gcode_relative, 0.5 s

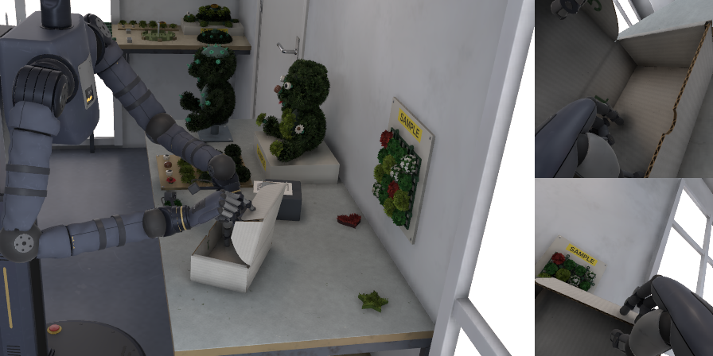R 540 -205 185, 92 13 -37, 39 -10 92, 10, tips 15 31 123, 15 69 125, 7 43 68, -10 42 58, -22 40 54. L 520 -100 16, 0 0 -100, -64 77 0, 47, tips 16 -5 124, 15 -91 125, 6 -44 74, -10 -40 66, -21 -40 59. Base. Camera 544 -1702 1038, 2 89 -45, 100 1 7

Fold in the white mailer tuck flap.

T1 G91 G1 X-7.2 Y2.9 Z48.2 A2.8 B9.3 C0.2 S24.6
T1 M100 (thumb) -0.2 -8.6 1.3
T1 M100 (index) 0.0 7.8 0.3
T1 M100 (middle) 0.0 -0.1 4.2
T1 M100 (ring) 0.1 0.4 1.0
T1 M100 (little) -0.6 0.1 0.2
T2 G91 G1 X0.0 Y0.0 Z0.0 A0.0 B0.0 C0.0 S59.0
T2 M100 (thumb) 0.1 1.2 -0.5
T2 M100 (index) -0.2 1.1 1.3
